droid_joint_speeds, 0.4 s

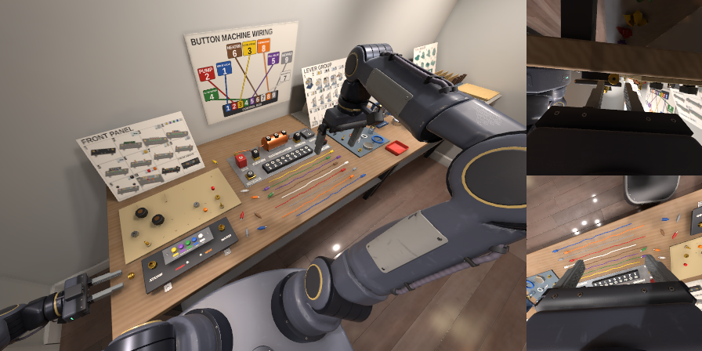R joints 25 2 19 82 -21 94 -8, 380 -365 356, 0 0 -100, 0 100 0, 110. L joints 93 56 44 88 4 79 -134, 313 402 28, 25 -91 -34, 96 27 0, 36. Torso joints 493. Base. Camera 46 -23 704, 62 -20 -75, -31 -95 0

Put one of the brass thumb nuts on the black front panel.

[0.00, 0.00, 0.00, 0.00, 0.00, 0.00, 0.00, 0.00, -0.02, 0.02, -0.01, 0.12, 0.00, -0.14, -0.01, 0.68, 0.000, 0.000, 0.000, 0.000]
